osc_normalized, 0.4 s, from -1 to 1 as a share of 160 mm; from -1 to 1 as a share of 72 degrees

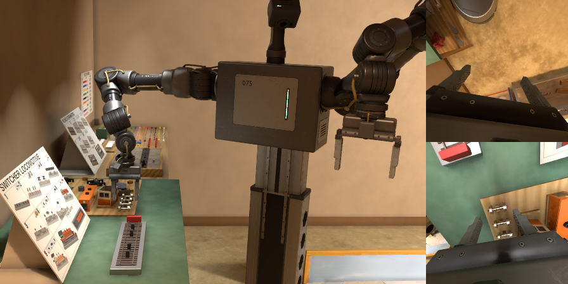R 256 -466 64, 0 0 -100, 53 -85 0, 68. L 439 366 349, 0 0 -100, 0 100 0, 110. Base. Camera 1477 489 605, -88 -44 -21, -45 89 4

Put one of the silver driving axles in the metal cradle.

[0.031, 0.001, -0.108, 0.000, 0.000, 0.000, -0.23, 0.000, 0.000, 0.000, 0.000, 0.000, 0.000, -1.00, 0.000, 0.000, 0.000]
